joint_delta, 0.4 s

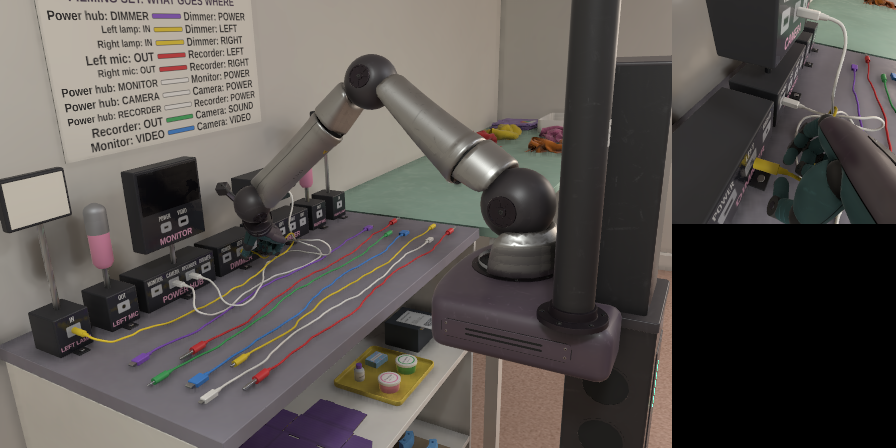R joints 10 58 21 79 94 -52 -20, 714 -86 35, 50 0 -87, 0 -100 0, 7, tips 18 32 107, 18 63 108, 7 44 74, -10 40 66, -21 39 60. Torso joints 622. Base. Camera -188 905 519, 53 -80 -30, -84 -54 -5

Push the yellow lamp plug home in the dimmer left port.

R500502499499499501501493t500503500i501491500m500500500r500500500l500500500
